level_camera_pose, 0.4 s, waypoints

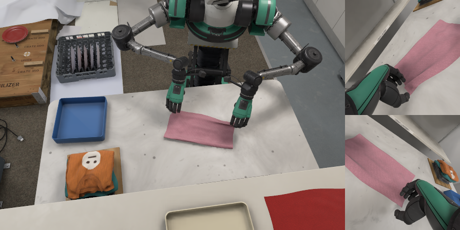R 48 1051 717, 2 99 10, -21 10 -97, 40, tips 15 19 125, 21 74 125, 4 74 125, -12 74 122, -27 76 110. L 309 1044 636, 3 100 7, 34 -8 94, 29, tips 15 -25 125, 21 -69 125, 4 -69 125, -12 -70 122, -28 -72 109. Base. Camera 1093, 1 85 53, 100 -2 0
R512763429502599510479510403040t500500500i500500500m500500500r500500500l500500500 L577761409503600507534492594029t500500500i500500500m500500500r500500500l500500500 B500500500

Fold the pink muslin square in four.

R512762430502599510479510403044t500498500i500501500m500501500r500502500l500502500 L577760409503600507534492594036t500503500i500497500m500497500r500497500l500497500
